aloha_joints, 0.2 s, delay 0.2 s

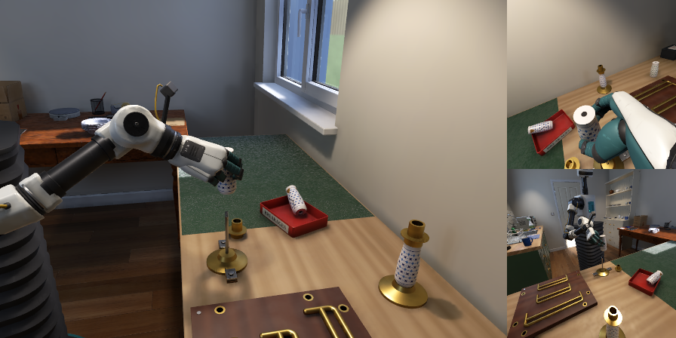R joints 6 30 114 9 -63 87, 536 -368 238, 63 40 -66, 54 -84 0, 34, tips 15 21 124, 24 69 125, 6 71 125, -10 43 55, -22 42 51. Torso joints 413. Base. Camera 219 -1012 526, 48 80 -37, 86 -51 2
[0.113, 0.518, 1.983, 0.154, -1.103, 1.525, 0.36, 0.015, 0.021, 0.124, 0.024, 0.069, 0.125, 0.006, 0.071, 0.125, -0.010, 0.043, 0.055, -0.022, 0.042, 0.051, 0.413, 0.000, 0.000, 0.000]

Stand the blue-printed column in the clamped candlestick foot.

[0.112, 0.523, 1.983, 0.156, -1.102, 1.529, 0.20, 0.018, 0.044, 0.118, 0.022, 0.059, 0.122, 0.006, 0.060, 0.122, -0.010, 0.043, 0.056, -0.021, 0.042, 0.051, 0.413, -0.006, -0.002, -0.016]
